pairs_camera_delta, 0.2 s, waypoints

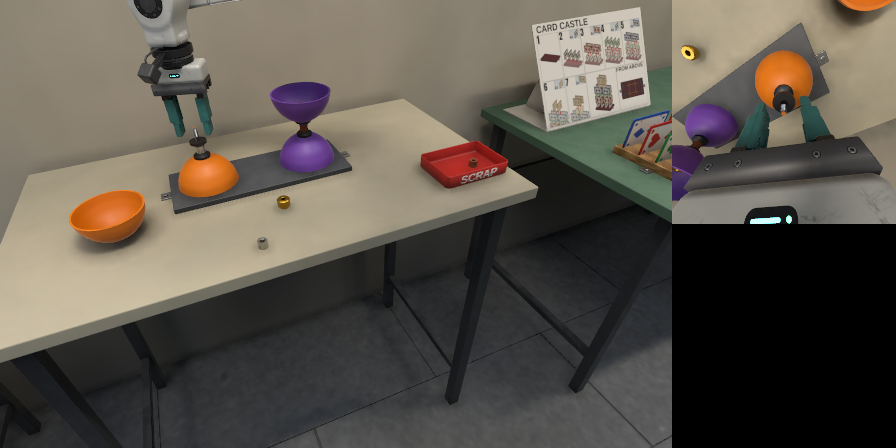R -276 -188 797, 5 79 61, -100 6 1, 44. Base. Camera 461, -5 -79 -61

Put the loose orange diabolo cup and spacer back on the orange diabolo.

position x=-5 y=-10 z=-19 rotation rx=+0.2 ry=-0.4 rz=-0.2 grip=-22 | base forward=+0 left=-1 turn_left=+0.0
